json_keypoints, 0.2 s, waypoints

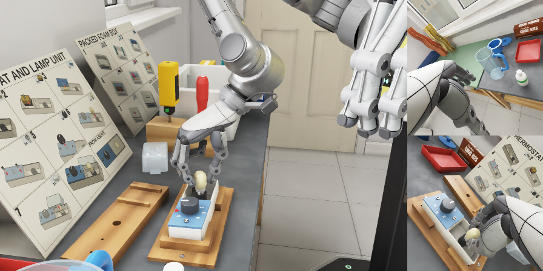R 552 -133 70, 0 0 -100, 90 -43 0, 17, tips 16 36 133, 25 69 135, 7 68 134, -11 44 68. L 618 270 339, 0 0 -100, -100 0 0, 104, tips 9 10 133, 25 -112 135, 6 -113 135, -11 -113 131. Base. Camera 947 449 443, -52 -76 -38, -82 57 0
{"right": {"points": [551.7, -132.7, 190.3, 535.5, -124.8, 70.3, 568.7, -140.7, 70.4], "thumb": [16.1, 35.5, 133.4], "index": [25.0, 68.8, 134.9], "middle": [6.5, 68.2, 134.1], "ring": [-10.7, 43.7, 68.1]}, "left": {"points": [618.6, 269.6, 459.3, 556.4, 269.6, 339.5, 680.1, 269.7, 339.2], "thumb": [8.8, 9.9, 133.1], "index": [24.9, -112.5, 134.8], "middle": [6.5, -112.6, 135.3], "ring": [-11.4, -113.3, 131.3]}, "base": [0.0, 0.0, 0.000]}

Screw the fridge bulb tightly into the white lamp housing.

{"right": {"points": [552.1, -132.6, 190.5, 542.8, -127.9, 70.5, 562.2, -137.2, 70.6], "thumb": [17.1, 56.5, 125.4], "index": [24.0, 55.8, 130.7], "middle": [5.8, 57.3, 130.1], "ring": [-10.7, 43.7, 65.9]}, "left": {"points": [618.7, 269.7, 459.1, 556.6, 269.7, 339.2, 680.3, 269.9, 339.0]}}
